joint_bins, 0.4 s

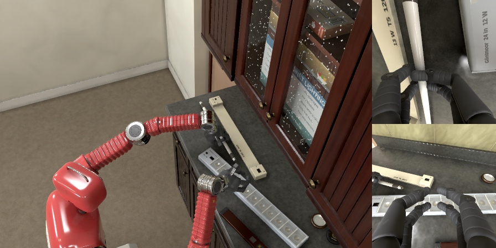R joints 106 20 -45 80 50 -88 115, 771 -105 151, 76 24 -60, 31 -95 2, 12, tips 18 -14 146, 18 14 147, -18 14 147, -18 -14 147. L joints 126 12 -108 35 -81 84 -159, 806 220 8, 32 11 -94, -95 4 -32, 0, tips 18 -27 111, 18 -32 146, -18 -26 151, -18 -8 134. Torso joints 202. Camera 260 -874 1546, 21 62 -75, 94 -35 -2

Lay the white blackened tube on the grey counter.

128 128 128 129 128 128 128 24 128 128 128 128 128 128 128 128 128 128 128 128 130 129 128 130 127 128 129 0 128 128 129 128 128 128 128 128 128 128 128 128 128
